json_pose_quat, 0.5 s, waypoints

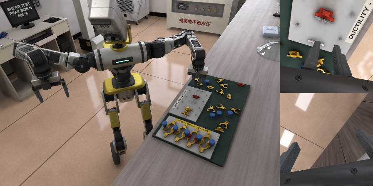R 293 -362 297, 0 0 -100, 0 100 0, 110. L 178 433 94, -3 3 -100, -64 -77 0, 25. Base. Camera 1110 -94 881, -77 13 -63, 23 97 -8
{"right": {"position": [0.293, -0.362, 0.297], "rotation": [0.000, 0.000, -1.000, 0.001], "gripper": 0.110}, "left": {"position": [0.178, 0.433, 0.094], "rotation": [0.008, -0.941, 0.339, 0.019], "gripper": 0.025}, "base": [0.000, 0.000, 0.000]}

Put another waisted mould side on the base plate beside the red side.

{"right": {"position": [0.294, -0.361, 0.297]}, "left": {"rotation": [0.008, -0.941, 0.338, 0.020]}, "base": [0.000, 0.000, 0.237]}
